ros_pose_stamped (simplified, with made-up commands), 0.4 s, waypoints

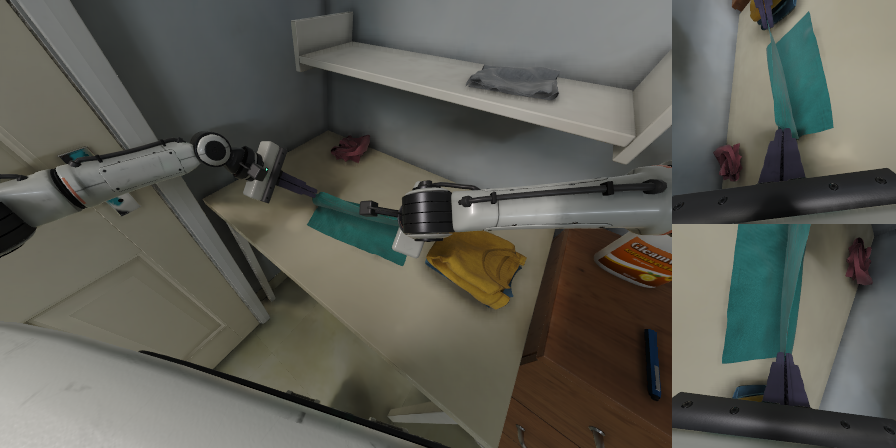R 537 -63 877, 64 -7 -77, 75 -15 64, 2. L 585 203 882, 46 -56 -68, -75 16 -64, 1. Base. Head 14 49. Camera 146 20 1286, 64 16 -75, 25 -97 0
right_pose: {position: {x: 0.5372, y: -0.0627, z: 0.8768}, orientation: {x: 0.721, y: 0.602, z: 0.239, w: 0.245}}
right_gripper: {position: 0.0018}
left_pose: {position: {x: 0.5848, y: 0.2033, z: 0.8817}, orientation: {x: -0.513, y: 0.761, z: -0.396, w: 0.038}}
left_gripper: {position: 0.0013}
base: {forward: 0.0000, left: 0.0000, turn_left: 0.000}
head: {pan: 0.251, tilt: 0.851}

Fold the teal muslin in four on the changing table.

right_pose: {position: {x: 0.5211, y: -0.0606, z: 0.8640}, orientation: {x: 0.723, y: 0.603, z: 0.236, w: 0.241}}
right_gripper: {position: 0.0000}
left_pose: {position: {x: 0.5663, y: 0.2060, z: 0.8670}, orientation: {x: -0.516, y: 0.762, z: -0.391, w: 0.033}}
left_gripper: {position: 0.0000}
base: {forward: 0.0000, left: -0.0001, turn_left: -0.001}
head: {pan: 0.250, tilt: 0.849}
